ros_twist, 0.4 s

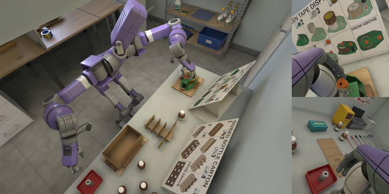R 419 -619 176, 0 0 -100, 57 -82 0, 40, tips 15 20 125, 23 74 125, 6 74 125, -10 40 66. L 543 195 128, 0 -1 -100, -97 -24 0, 18, tips 15 -30 124, 24 -62 125, 6 -63 125, -10 -43 56. Base. Camera 794 -569 935, -38 46 -81, 80 60 -3

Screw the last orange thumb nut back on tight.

right_twist: {linear: {x: 0.000, y: 0.000, z: 0.000}, angular: {x: 0.00, y: 0.00, z: 0.00}}
right_gripper: {position: 0.040}
right_thumb: {thumb_x: 0.000, thumb_y: 0.000, thumb_z: 0.000}
right_index: {index_x: 0.000, index_y: 0.000, index_z: 0.000}
right_middle: {middle_x: 0.000, middle_y: 0.000, middle_z: 0.000}
right_ring: {ring_x: 0.000, ring_y: 0.000, ring_z: 0.000}
left_twist: {linear: {x: 0.001, y: -0.002, z: -0.025}, angular: {x: 0.01, y: -0.01, z: 0.00}}
left_gripper: {position: 0.003}
left_thumb: {thumb_x: 0.000, thumb_y: 0.000, thumb_z: 0.000}
left_index: {index_x: 0.000, index_y: 0.000, index_z: 0.000}
left_middle: {middle_x: 0.000, middle_y: 0.000, middle_z: 0.000}
left_ring: {ring_x: 0.000, ring_y: 0.000, ring_z: 0.000}
cmd_vel: {linear: {x: 0.000, y: 0.000}, angular: {z: 0.000}}
